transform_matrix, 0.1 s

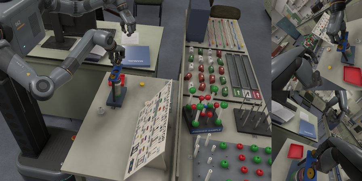R 522 106 240, 0 0 -100, 36 93 0, 11, tips 17 30 124, 24 56 125, 6 61 125, -13 40 66. L 546 292 312, 0 0 -100, -77 64 -1, 11, tips 17 -27 107, 26 -65 109, 6 -44 75, -13 -40 66. Base. Camera 814 -923 958, -13 74 -66, 98 18 2
right matrix: -0.934 0.357 0.001 0.522 0.357 0.934 0.000 0.106 -0.001 0.001 -1.000 0.240; gripper: 0.011; thumb: 0.017 0.030 0.124; index: 0.024 0.056 0.125; middle: 0.006 0.061 0.125; ring: -0.013 0.040 0.066
left matrix: -0.643 -0.766 0.005 0.546 -0.766 0.643 -0.003 0.292 0.000 -0.006 -1.000 0.312; gripper: 0.011; thumb: 0.017 -0.027 0.107; index: 0.026 -0.065 0.109; middle: 0.006 -0.044 0.075; ring: -0.013 -0.040 0.066
base: 0.000 0.000 0.000

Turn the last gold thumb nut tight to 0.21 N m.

right matrix: -0.934 0.356 0.001 0.522 0.356 0.934 -0.001 0.104 -0.001 -0.001 -1.000 0.225; gripper: 0.002; thumb: 0.017 0.035 0.124; index: 0.023 0.052 0.125; middle: 0.006 0.055 0.125; ring: -0.013 0.041 0.066
left matrix: -0.643 -0.766 0.005 0.546 -0.766 0.643 -0.003 0.292 -0.001 -0.005 -1.000 0.312; gripper: 0.012; thumb: 0.017 -0.026 0.107; index: 0.025 -0.065 0.109; middle: 0.006 -0.044 0.074
